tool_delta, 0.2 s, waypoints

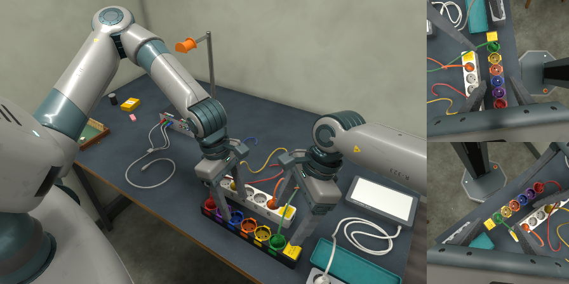R 135 561 376, -25 97 -3, -14 0 99, 95. L 13 586 449, 20 97 -15, -59 0 -81, 68. Camera 1490, -5 64 77, 100 7 0

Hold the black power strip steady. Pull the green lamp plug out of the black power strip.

R500500500 L501501506499501501500
